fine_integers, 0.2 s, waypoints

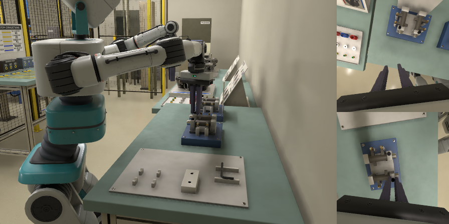R 507 68 946, 0 1 -100, -79 61 1, 12. L 470 420 1028, 0 0 -100, 0 -100 0, 34. Base. Camera 194 -1075 1282, 16 95 -28, 99 -17 0
50742,6812,94646,-13762,28139,161,1194,46977,42005,102766,-31400,9,-12,3414,0,0,0

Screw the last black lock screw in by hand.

50720,6892,94653,-9188,29930,136,42,46998,42036,102778,-31403,10,-12,3414,5,7,3
